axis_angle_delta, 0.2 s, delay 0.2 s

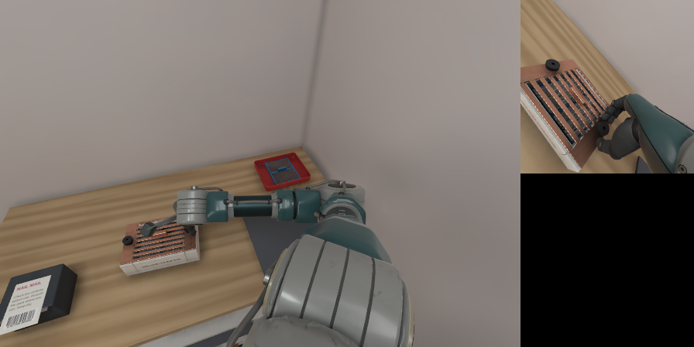R 452 -354 82, 0 -1 -100, 85 -53 0, 33, tips 14 22 124, 23 70 125, 7 71 126, -10 42 59, -22 41 53. Base. Head -64 44. Camera 86 -80 691, 31 -65 -69, -90 -43 0

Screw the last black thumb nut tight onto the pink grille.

position: 0.0 0.0 0.0; rotation: 0.02 0.01 1.00 42.3; gripper: 3.5; thumb: 0.1 0.0 0.0; index: 0.0 0.1 0.0; middle: 0.0 0.1 0.0; ring: 0.0 -0.1 0.6; little: 0.0 -0.1 0.4
base: 0.0 0.0 0.0
